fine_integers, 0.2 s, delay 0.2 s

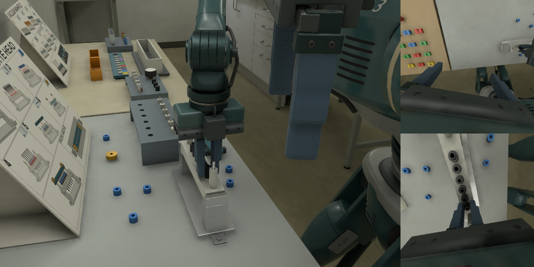R 352 73 103, 0 0 -100, -94 -34 0, 15. L 273 351 341, 0 0 -100, 0 -100 0, 110. Base. Camera 325 633 458, 7 -89 -46, -100 -7 0
35220,7307,10339,-25659,18079,52,1501,27268,35139,34145,31412,32,23,11000,0,0,0

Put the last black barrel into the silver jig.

35233,7309,9918,-25655,18067,51,2,27262,35137,34144,31410,36,20,11000,-1,-1,0
